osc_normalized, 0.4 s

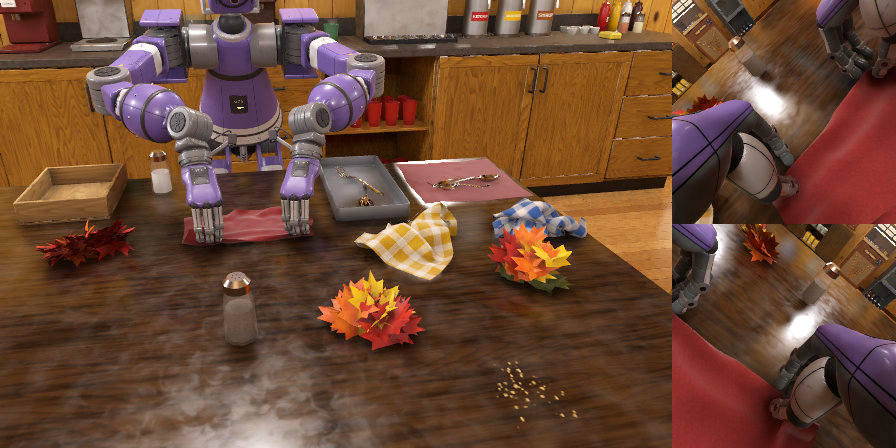R 704 -61 779, 0 0 -100, 99 15 0, 11, tips 15 34 124, 21 61 125, 4 60 125, -12 59 122. L 697 102 779, 0 0 -100, -94 33 0, 15, tips 15 -32 125, 21 -61 126, 4 -62 125, -13 -61 122. Base. Camera 1669 21 1258, -89 15 -44, 17 99 0

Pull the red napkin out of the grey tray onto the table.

[-0.089, -0.039, 0.160, 0.000, -0.001, -0.013, 0.64, -0.005, -0.057, 0.015, 0.000, 0.036, 0.011, 0.000, 0.031, 0.006, 0.000, 0.050, 0.000, -0.086, 0.019, 0.160, -0.001, -0.003, 0.085, 0.67, 0.000, 0.000, 0.000, 0.000, -0.009, -0.006, 0.000, -0.006, 0.000, 0.000, -0.014, 0.000, 0.000, 0.000, 0.000]
